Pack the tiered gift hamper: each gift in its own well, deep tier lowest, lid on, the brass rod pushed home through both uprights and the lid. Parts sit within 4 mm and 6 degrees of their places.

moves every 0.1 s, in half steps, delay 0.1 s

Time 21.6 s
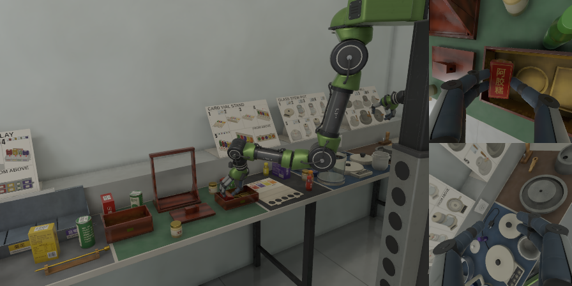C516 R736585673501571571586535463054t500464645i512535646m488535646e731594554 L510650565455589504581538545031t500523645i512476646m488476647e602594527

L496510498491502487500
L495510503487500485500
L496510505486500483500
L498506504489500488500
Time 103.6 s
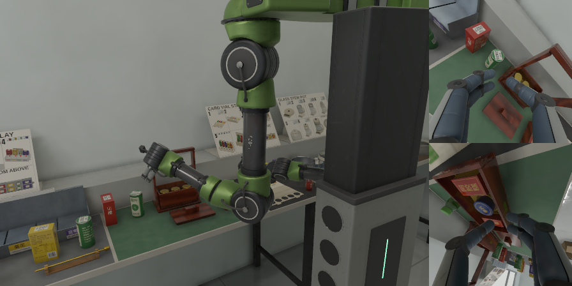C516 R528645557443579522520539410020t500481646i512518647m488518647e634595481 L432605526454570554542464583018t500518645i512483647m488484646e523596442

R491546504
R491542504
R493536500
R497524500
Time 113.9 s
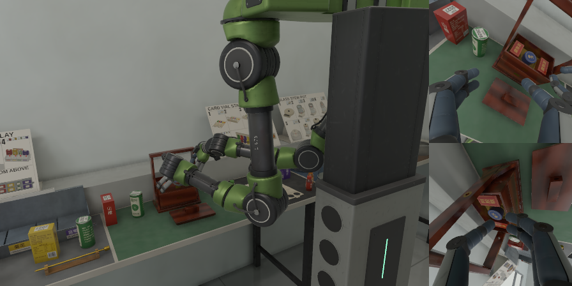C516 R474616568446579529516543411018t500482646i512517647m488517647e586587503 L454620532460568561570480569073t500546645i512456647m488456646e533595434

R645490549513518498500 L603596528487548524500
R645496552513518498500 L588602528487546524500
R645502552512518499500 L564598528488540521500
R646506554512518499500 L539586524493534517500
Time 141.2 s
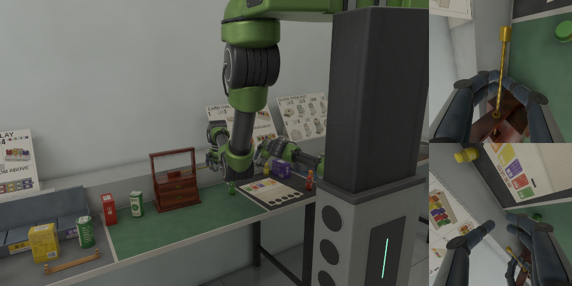C516 R547621599462571560490561422018t500482646i512517647m488517647e624596487 L489624592472572564530570435002t500510646i512491647m488491646e515585484

L467498484
L460498482
L453498479
L452498477
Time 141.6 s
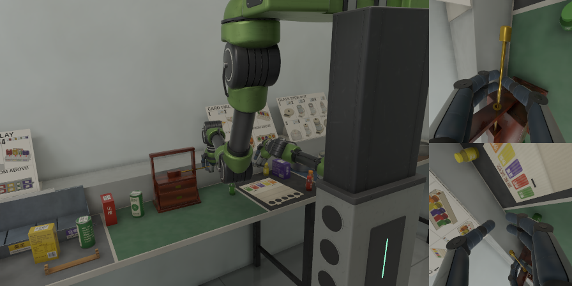C516 R547621599462571560490561422018t500482646i512517647m488517647e624596487 L483624590472572564530570435002t500510646i512491647m488491646e513586483

L455498478
L468498483
hold
L494498495
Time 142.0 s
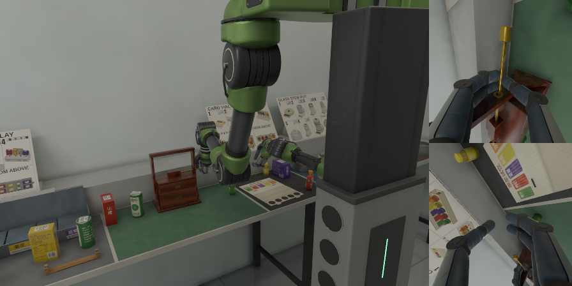C516 R547621599463571560490561422018t500482646i512517647m488517647e624596487 L477624587472572564530570435002t500510646i512491647m488491646e511586481

hold
hold
Lt500495498i500504498m500503499
Lt500498499i500501499m500501499
Lt500501500i500499500m500499500
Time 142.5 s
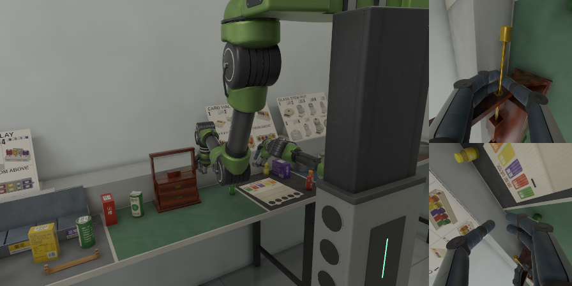C516 R547621599463571560490561422018t500482646i512517647m488517647e624596487 L477624587472572564530570435002t500510646i512491647m488490646e511586481

Lt500502500i500498500m500498500
Lt500503500i500496500m500497500
Lt500504500i500495500m500495500
Lt500510499i500491500m500491500
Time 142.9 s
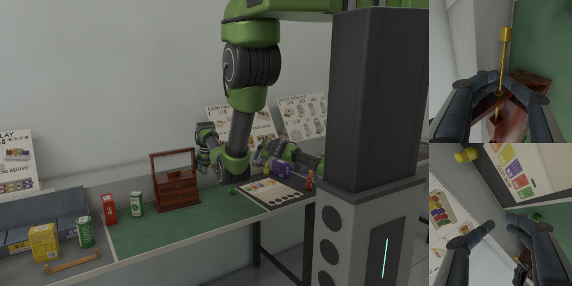C516 R547621599462571560490561422018t500482646i512517647m488517647e624596487 L477624587472572564530570435007t500513646i512488646m488488646e511586481

Lt500508499m500493500
hold
Lt500502500
L503498500
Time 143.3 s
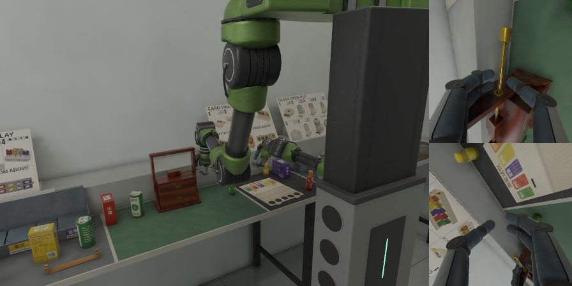C516 R547621599463571560490561422018t500482646i512517647m488517647e624596487 L477624587472572564530570435024t500521645i512480647m488481646e511586481

L521498505
L542498514
L567498522
L581498528
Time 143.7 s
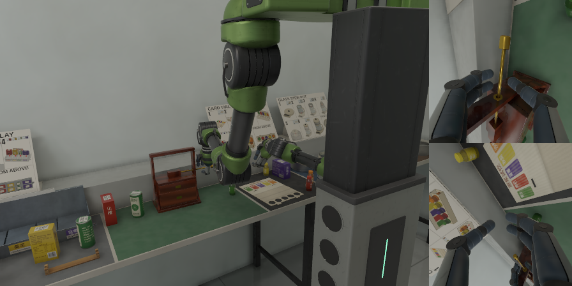C516 R547621599463571560490561422018t500482646i512517647m488517647e624596487 L482624589472572564530570435024t500521645i512480647m488480646e513586482

L592498530
L594498532
L586498528
L575502523
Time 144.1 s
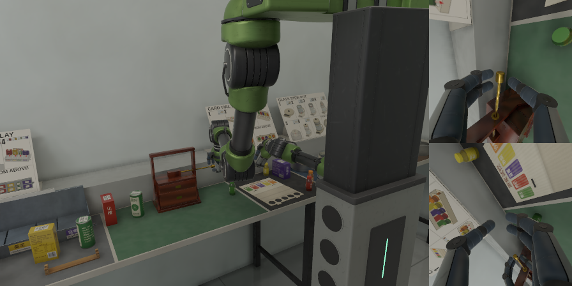C516 R547621599463571560490561422018t500482646i512517647m488517647e624596487 L496624595472572564530570435024t500521645i512480647m488480646e517585486

L560512512
L544520500
L519522489
L496520481
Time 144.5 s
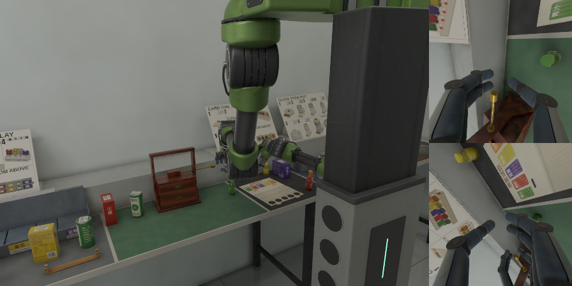C516 R547621599462571560490561422018t500482646i512517647m488517647e624596487 L504626596472572564530570435024t500521645i512480647m488480646e520585486

L479512478
L471506479
L462500480
L456498480
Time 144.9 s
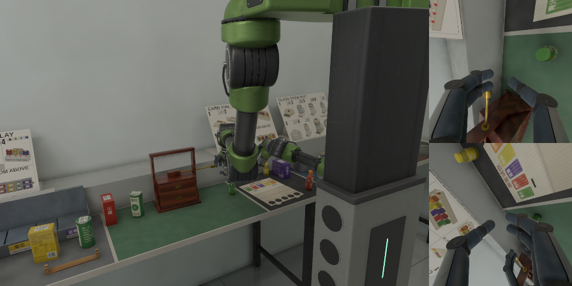C516 R547621599462571560490561422018t500482646i512517647m488517647e624596487 L500628593472572564530570435024t500521645i512480647m488480646e519586483

L451496479m500499501
L447496476
L449498477
L453498479
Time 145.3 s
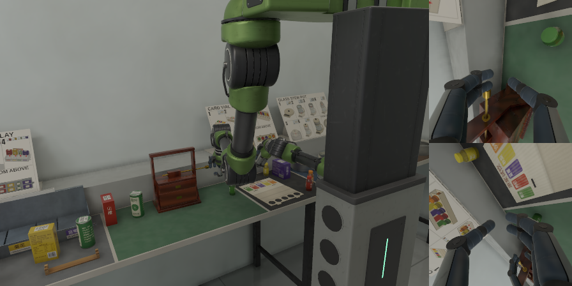C516 R547621599462571560490561422018t500482646i512517647m488517647e624596487 L492628590472572564530570435025t500521645i512480647m488479647e516587481

L460498482m500501500
L466498483
L468498483
L470498485
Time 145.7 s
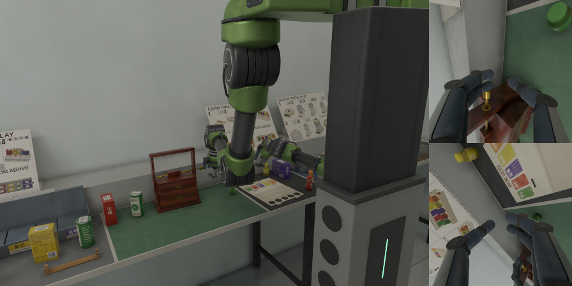C516 R547621599462571560490561422018t500482646i512517647m488517647e624596487 L486628587472572564530570435024t500521645i512480647m488480647e515588479

L474498487
L479498491
L483498490
L485498493
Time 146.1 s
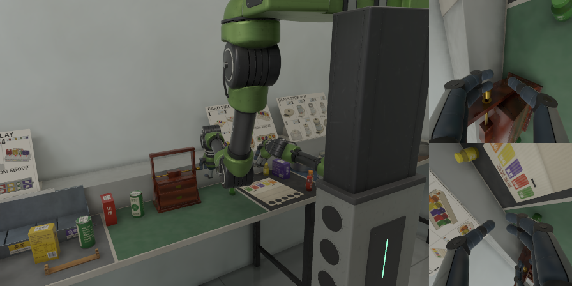C516 R547621599462571560490561422018t500482646i512517647m488517647e624596487 L482628585472572564530570435024t500521645i512480647m488480647e514588478

L491498494
hold
hold
hold
L515498504t500504500i500496500m500495500
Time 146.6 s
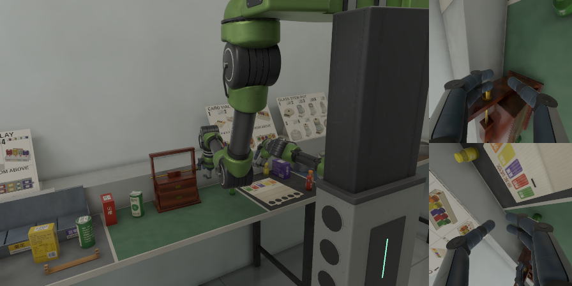C516 R547621599462571560490561422018t500482646i512517647m488517647e624596487 L481627585472572564530570435024t500521645i512480647m488480647e513588478

L531498510t500512500i500487500m500485499
L546496514t500512500
L556494510m500491500
L570484495
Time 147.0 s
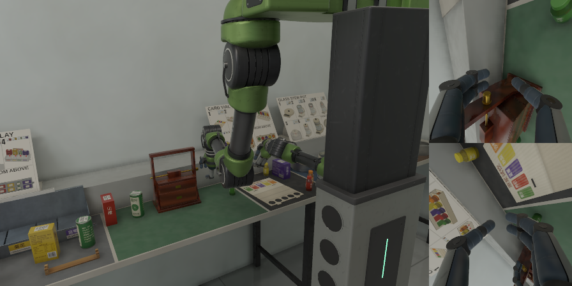C516 R547621599463571560490561422018t500482646i512517647m488517647e624596487 L486627587472572564530570435046t500532645i512469647m488468646e515588479

L581476480
L578472472
L565474471
L541482478
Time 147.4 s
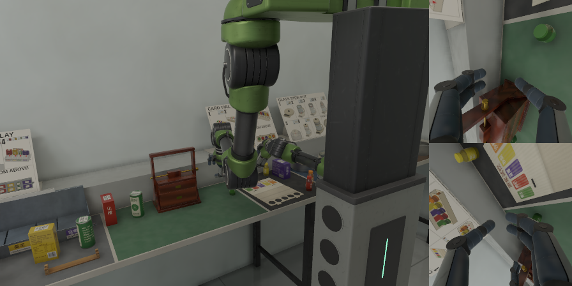C516 R547621599462571560490561422018t500482646i512517647m488517647e624596487 L498624585472572564530570435050t500534645i512467647m488467647e519589476

hold
L508496494
hold
hold
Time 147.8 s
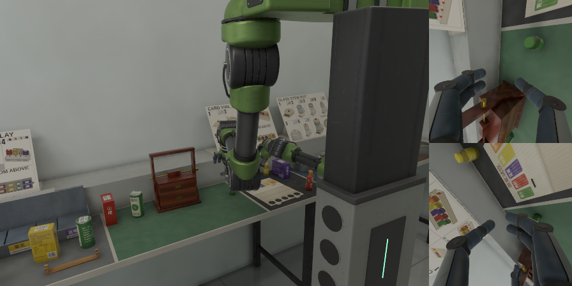C516 R547621599462571560490561422018t500482646i512517647m488517647e624596487 L501622583472572564530570435050t500534645i512467647m488467647e520590475

hold
hold
hold
hold
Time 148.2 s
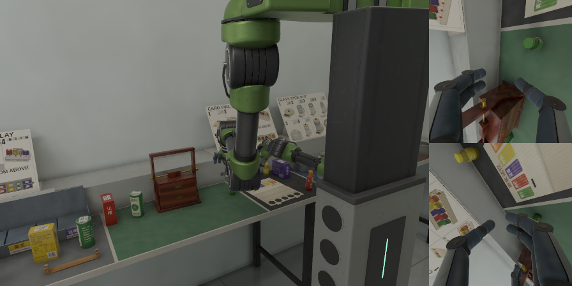C516 R547621599462571560490561422018t500482646i512517647m488517647e624596487 L502623583472572564530570435050t500534645i512467647m488467647e520590475

hold
hold
hold
hold
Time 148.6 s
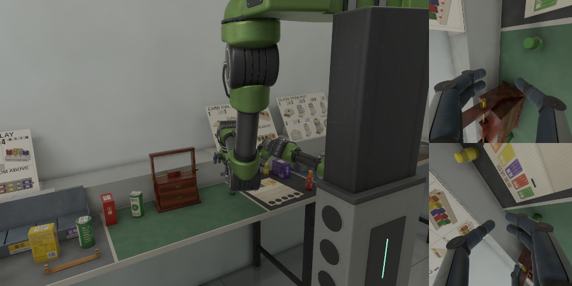C516 R547621599462571560490561422018t500482646i512517647m488517647e624596487 L501623583472572564530570435050t500534645i512467647m488467647e520590475

done
